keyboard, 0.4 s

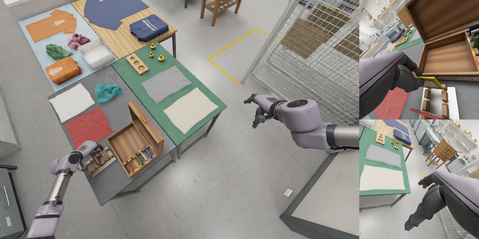R 310 534 273, 0 100 0, -3 0 100, 96, tips 15 -12 123, 26 105 124, 5 106 125, -16 106 122, -40 102 103. L -486 854 179, 6 100 7, -29 9 -95, 0, tips 14 -41 124, 21 -53 125, 5 -44 63, -12 -42 56, -28 -39 52. Base. Camera 1772, 0 91 41, 100 0 0

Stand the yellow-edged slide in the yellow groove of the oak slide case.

L> d1 r47
